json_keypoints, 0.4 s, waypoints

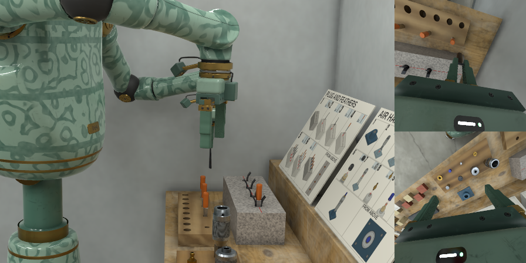R 471 -130 344, 0 0 -100, 0 100 0, 110. L 319 469 208, -3 6 -100, -31 95 7, 12. Base. Camera 722 -1196 548, -25 95 -17, 96 26 3
{"right": {"points": [471.3, -130.1, 464.5, 471.2, -195.3, 344.5, 471.2, -65.3, 344.4]}, "left": {"points": [322.7, 462.0, 327.4, 313.9, 484.7, 208.8, 324.0, 454.3, 206.6]}, "base": [0.0, 0.0, 0.000]}

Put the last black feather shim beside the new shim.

{"right": {"points": [471.1, -130.6, 464.2, 471.1, -195.6, 344.2, 471.0, -65.6, 344.2]}, "left": {"points": [423.1, 486.2, 309.0, 414.7, 511.0, 191.5, 420.9, 492.1, 188.8]}, "base": [0.1, 0.1, 0.000]}
